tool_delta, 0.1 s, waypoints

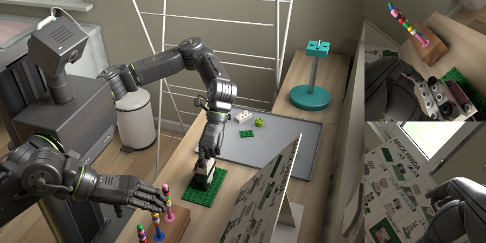R -129 568 460, 34 94 1, 94 -34 3, 81, tips 13 -10 103, 18 89 104, 3 90 105, -11 90 102, -24 88 86. L 18 743 774, 0 100 0, 42 0 91, 41, tips 12 -2 105, 13 -72 105, 5 -38 53, -8 -35 47, -18 -35 43. Base. Camera 854, -5 61 79, 100 8 0

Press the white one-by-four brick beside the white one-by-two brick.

R500500500501500501500 L500500510500500500483t504454489i504541487m500501500r500499500l501501500 B501500500
